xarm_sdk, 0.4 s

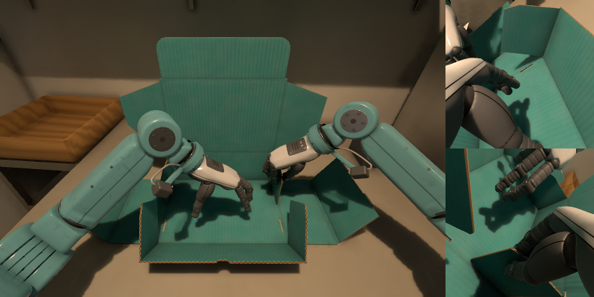R 571 -143 76, 26 0 -96, 3 100 1, 0, tips 14 39 125, 21 52 125, 4 53 124. L 485 2 70, -4 0 -100, -20 98 1, 96, tips 16 11 123, 21 -106 124, 4 -108 125. Base. Head 0 36. Camera 183 0 450, 81 0 -58, 0 -100 0
right.set_servo_cartesian([570.8, -142.8, 76.4, 179.2, 15.3, 177.8])
right.set_gripper_position(0)
right.move_thumb(14.3, 39.2, 124.8)
right.move_index(20.7, 51.7, 125.4)
right.move_middle(3.9, 53.1, 124.2)
left.set_servo_cartesian([485.0, 2.2, 69.8, 179.5, -2.3, -168.3])
left.set_gripper_position(850)
left.move_thumb(16.0, 11.3, 123.3)
left.move_index(21.4, -105.8, 124.2)
left.move_middle(3.6, -107.6, 124.9)
base.move(0.0, 0.0, 0.0)
head.move(-0.1, 35.6)

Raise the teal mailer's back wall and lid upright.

right.set_servo_cartesian([569.8, -143.1, 70.9, 179.4, 14.9, 178.0])
right.move_thumb(22.3, 54.2, 118.8)
right.move_index(19.8, 40.8, 120.7)
right.move_middle(3.9, 52.1, 124.2)
left.set_servo_cartesian([394.6, 4.9, 107.5, 179.0, -5.6, -169.5])
left.move_thumb(15.9, 11.3, 123.3)
left.move_index(21.3, -105.9, 124.4)
left.move_middle(4.4, -106.0, 124.9)
base.move(0.1, 0.0, 0.0)
head.move(-0.1, 35.7)
